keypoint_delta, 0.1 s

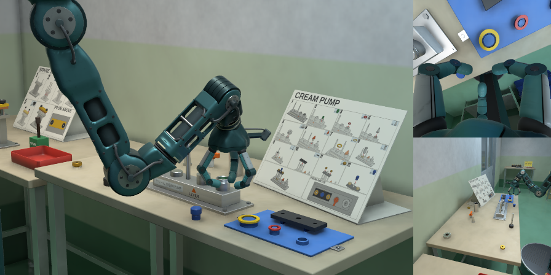R 52 448 1476, 1 100 1, -25 1 -97, 40, tips 0 -28 136, 25 14 136, -24 14 136. Base. Camera 1397, 0 22 98, 100 0 0

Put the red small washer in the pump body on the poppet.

R506504505496500494499499503t500500500i500500500m500500500 B496500497
